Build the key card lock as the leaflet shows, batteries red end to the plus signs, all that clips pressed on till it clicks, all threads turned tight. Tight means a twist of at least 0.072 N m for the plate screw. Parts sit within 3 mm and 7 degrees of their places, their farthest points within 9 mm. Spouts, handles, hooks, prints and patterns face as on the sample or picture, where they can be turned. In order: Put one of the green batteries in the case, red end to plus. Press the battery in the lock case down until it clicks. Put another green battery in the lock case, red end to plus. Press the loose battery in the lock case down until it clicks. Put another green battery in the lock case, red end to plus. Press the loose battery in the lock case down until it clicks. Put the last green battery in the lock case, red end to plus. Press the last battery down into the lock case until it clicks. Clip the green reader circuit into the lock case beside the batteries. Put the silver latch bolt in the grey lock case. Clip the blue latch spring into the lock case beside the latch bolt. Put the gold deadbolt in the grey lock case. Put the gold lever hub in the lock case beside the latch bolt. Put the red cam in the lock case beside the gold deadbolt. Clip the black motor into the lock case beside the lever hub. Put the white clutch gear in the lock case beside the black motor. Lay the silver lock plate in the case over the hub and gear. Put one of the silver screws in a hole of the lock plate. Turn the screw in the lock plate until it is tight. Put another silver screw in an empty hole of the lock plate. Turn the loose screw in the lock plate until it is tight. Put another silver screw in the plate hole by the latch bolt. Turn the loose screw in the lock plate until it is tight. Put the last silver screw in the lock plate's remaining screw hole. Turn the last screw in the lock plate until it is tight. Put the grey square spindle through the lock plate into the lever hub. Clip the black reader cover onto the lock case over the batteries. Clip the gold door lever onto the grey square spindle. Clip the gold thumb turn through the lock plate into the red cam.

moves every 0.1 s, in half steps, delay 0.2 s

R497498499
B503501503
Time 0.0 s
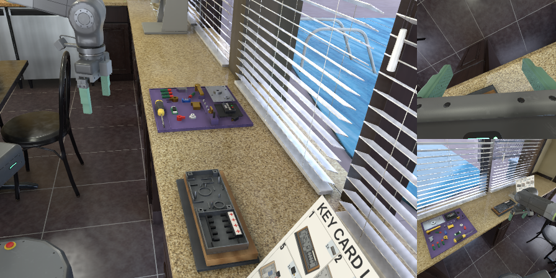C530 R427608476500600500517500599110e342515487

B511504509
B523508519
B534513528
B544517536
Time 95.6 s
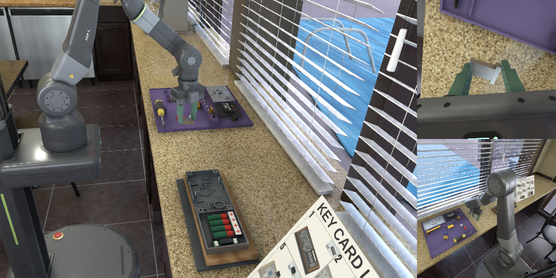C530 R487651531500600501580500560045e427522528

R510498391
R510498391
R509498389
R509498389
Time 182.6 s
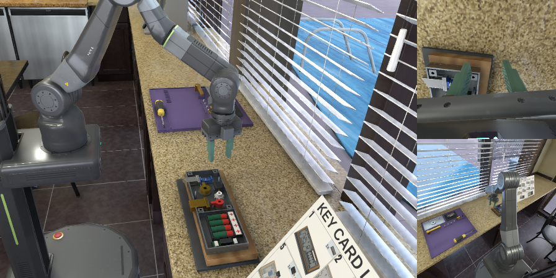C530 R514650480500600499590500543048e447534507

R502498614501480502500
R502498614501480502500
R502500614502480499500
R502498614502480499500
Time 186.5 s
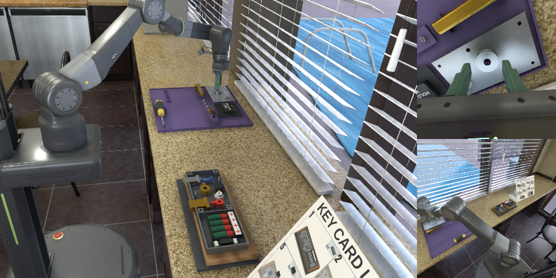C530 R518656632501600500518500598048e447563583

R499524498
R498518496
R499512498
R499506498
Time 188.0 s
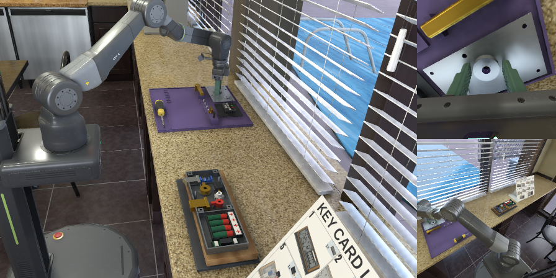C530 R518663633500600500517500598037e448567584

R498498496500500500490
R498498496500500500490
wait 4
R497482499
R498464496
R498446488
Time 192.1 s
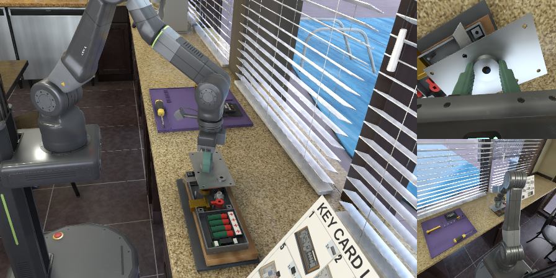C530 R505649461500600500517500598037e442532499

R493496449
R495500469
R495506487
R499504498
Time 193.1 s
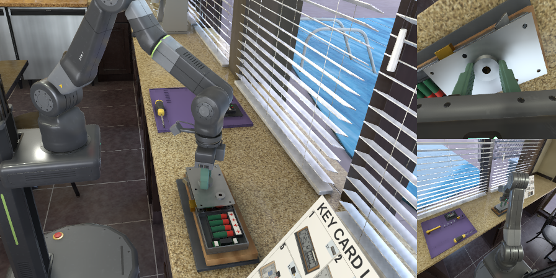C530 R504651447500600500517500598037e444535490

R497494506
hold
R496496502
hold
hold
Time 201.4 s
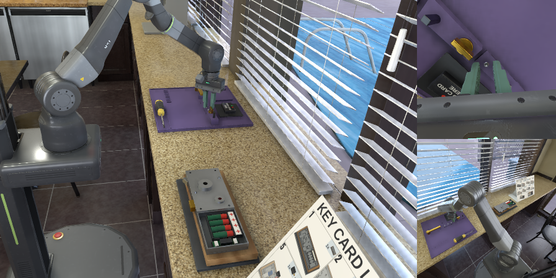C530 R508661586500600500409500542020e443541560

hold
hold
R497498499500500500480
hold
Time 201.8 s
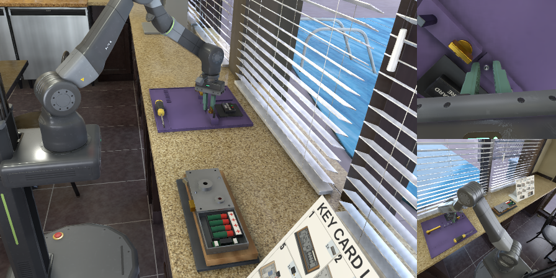C530 R508663586500600500409500542020e444542561

hold
hold
hold
hold
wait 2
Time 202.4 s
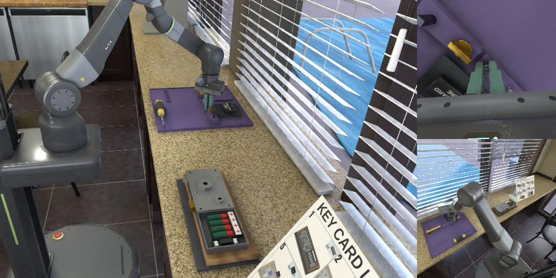C530 R507663587500600500409500542008e444542561

R498484496
R498466496
R500452491500494500500
R499448480500486500500
R501448454500478500500
R501454425500472500500
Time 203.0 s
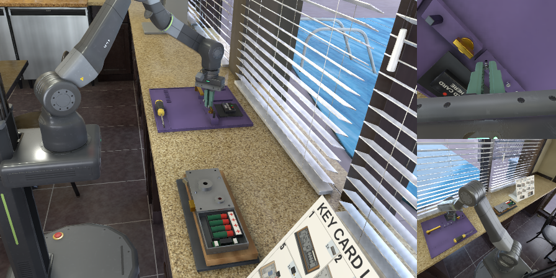C530 R508656585500600500408500539008e440538557

R501468404500468500500
R500484394500468500500
R501494391500468500500
R501498391500468500500
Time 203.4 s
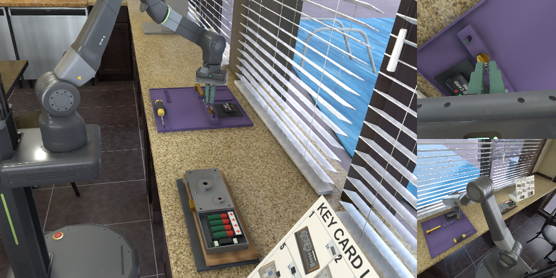C530 R508648572500600500402500522008e438533549

R501498391500468500500
R500498389499466498500
R502498388497466499500
R501498391498466501500
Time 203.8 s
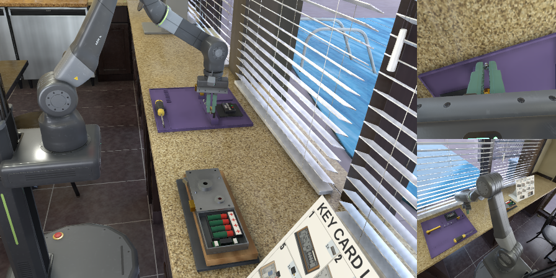C530 R509648545500600501400500495008e438529535

R502500393500468500500
R501500391500468500500
R500498389499466498500
R501498391497466499500
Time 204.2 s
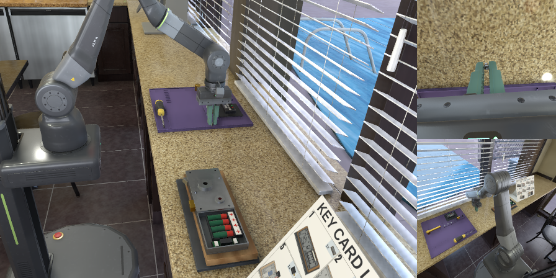C530 R510648521500600501405500470008e440528525

R501498391498468501500
R502500393500468500500
R500500394499468498500
R500498398499468498500
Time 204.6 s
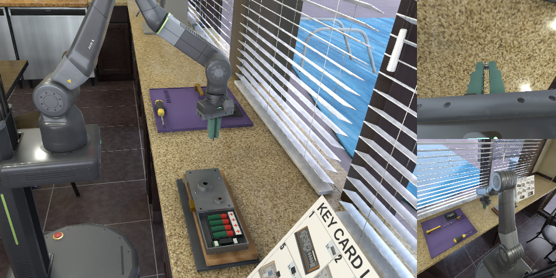C530 R510647501499600500413500450008e441529517

R501498409498472501500
R499500421498476501500
R498500437499480498500
R499502451499484498500
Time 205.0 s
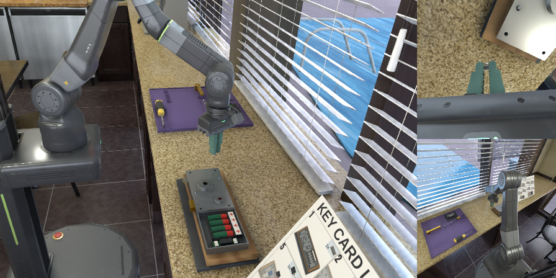C530 R511648476499600500428500430008e444532504

R499508469500490500500
R500512487
R499508498
hold
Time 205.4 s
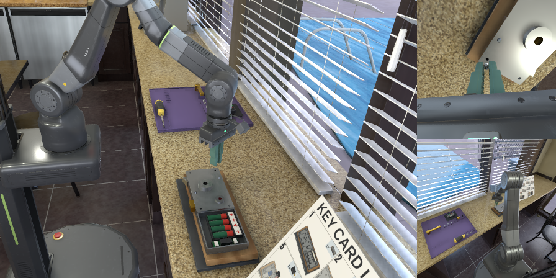C530 R511649467500600500436500423008e446534500

R496498502
hold
hold
hold
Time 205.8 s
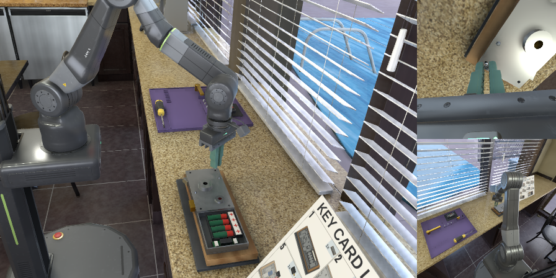C530 R511650467500600500436500423008e446534500

R497498504
hold
R497498504
R497498504500498500500
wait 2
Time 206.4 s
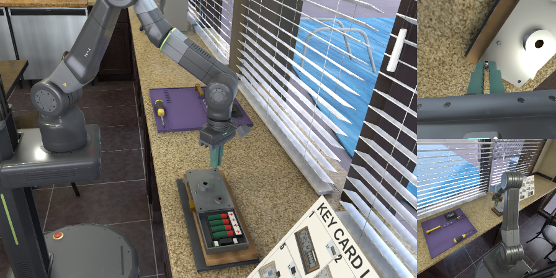C530 R511650467500600500436500423008e446534500

R498502501
R496506502
R496510502
R496512502
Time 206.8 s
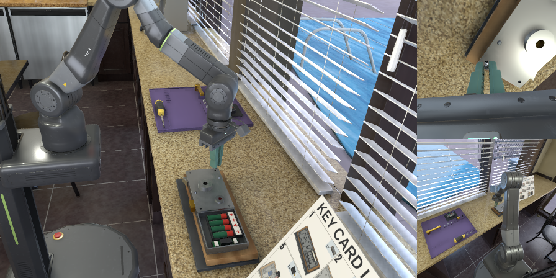C530 R511651467500600500436500423008e446534500

R498514501
R498512501
hold
hold
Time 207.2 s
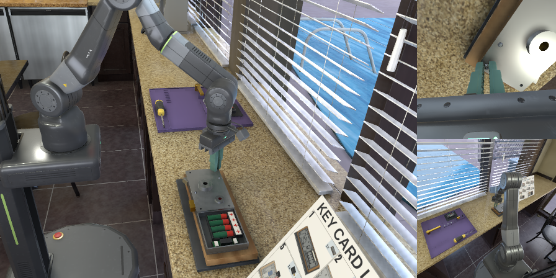C530 R511654467500600500436500423008e448535500

R498500501499544498500
R498500501499590498500
R498500501500608500500
R498500501500608500500
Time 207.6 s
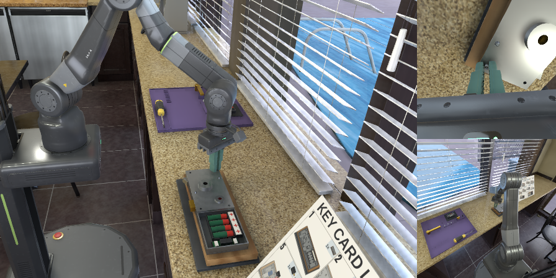C530 R511654467500600500421500439008e448536500

R498500501500608500500
R498500501500608500500
R496500502500608500500
R496500502500608500500
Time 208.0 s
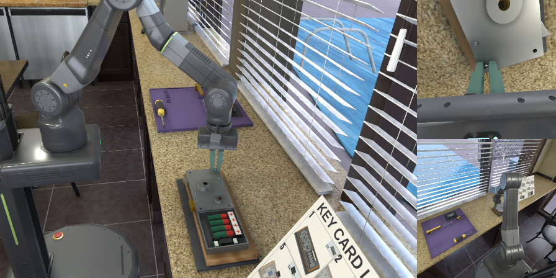C530 R511654467500600500403500524008e448536500

R496500502500608500500
R496500502500608500500
R496500502500608500500
R496500502500608500500
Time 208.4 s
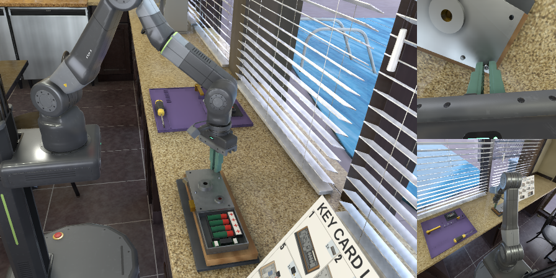C530 R511654467500600500450500587008e448536500

R496500502500608500500
R496500502500606500500
R495500503500606500500
R495498503500608500500
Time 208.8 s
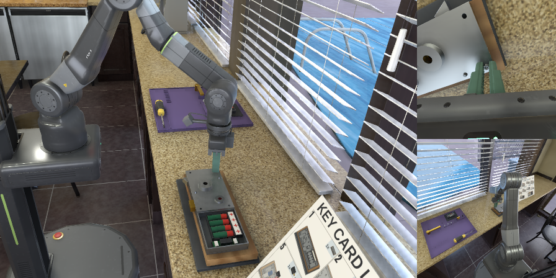C530 R511654467500600500527500596008e448536500

R495498503500608500500
R496498505502608499500
R497498504502608499500
R497498504501608502500
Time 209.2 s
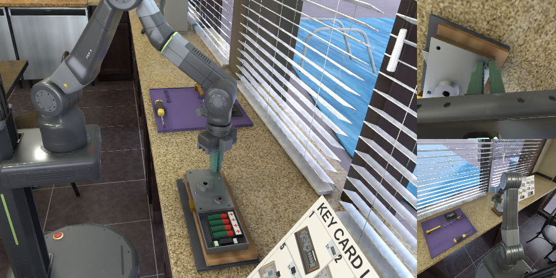C530 R511654467500600500588500547008e448535500

R497498504500608500500
R497498504500606500500
R497498504502606499500
R497498504502608499500
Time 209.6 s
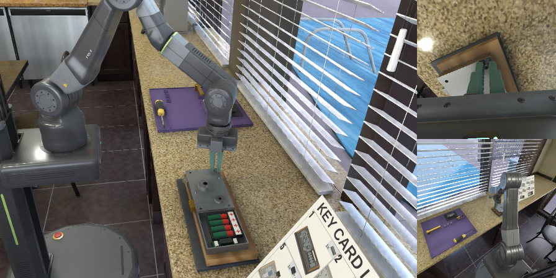C530 R511654467500600499598500478008e448536500

R497498504500608500500
R497498504500608500500
R499498503500608500500
R499498503499600498500
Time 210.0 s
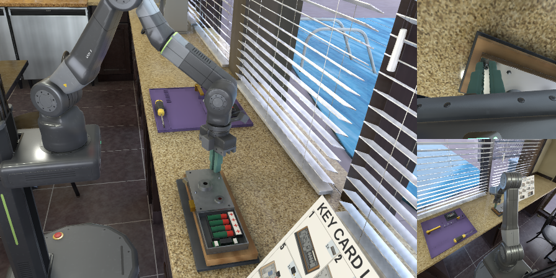C530 R511654467500600500544500410008e448536500

R499498503499562498500
R499498503500522500500
R499498503500504500500
hold
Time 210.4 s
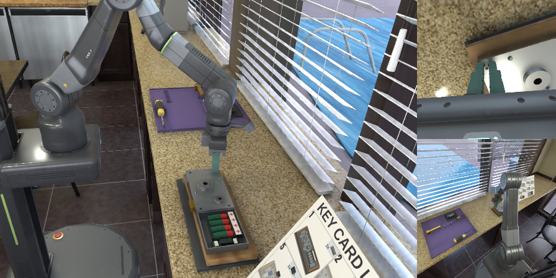C530 R511654467500600500497500400008e448536500

hold
R499498503500496500510
R499498503502488499506
R499498503501452497500
R499498503499416498500
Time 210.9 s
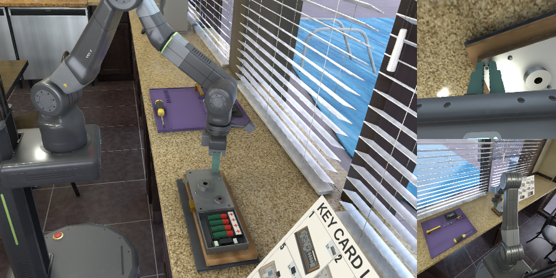C530 R511654467499600500498500400008e448536500

R499498503500398500500
R498498501500396500500
R497498499500396500500
R496496502500396500500
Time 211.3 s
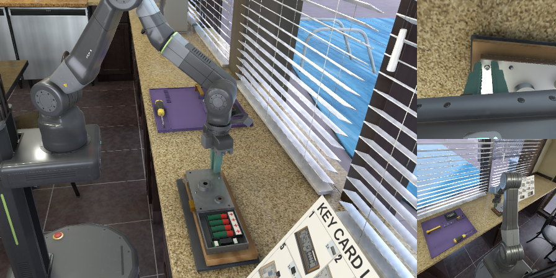C530 R511654467500600500547500412014e448536500

R496496502500396500500
R498498501500396500500
R498498501500396500500
R498498501500396500500
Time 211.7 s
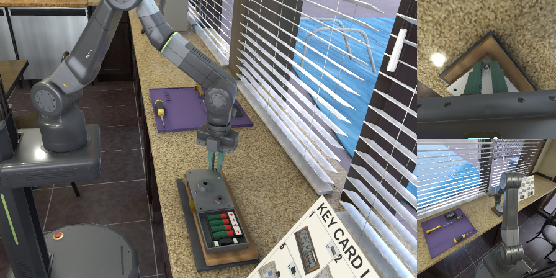C530 R511654467500600500598500480014e448535500

R496498502500396500500
R498498501500396500500
R498498501500398500500
R498498501500398500500
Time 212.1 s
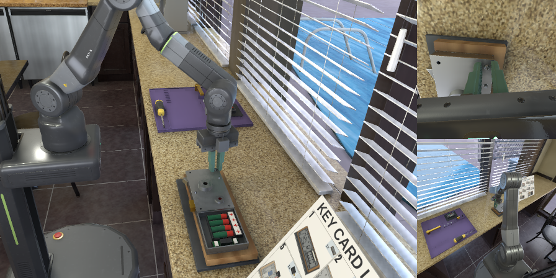C530 R511654467500600500584500554014e448535500

R496498502500396500500
R496498502500396500500
R498498501500396500500
R498498501500396500500
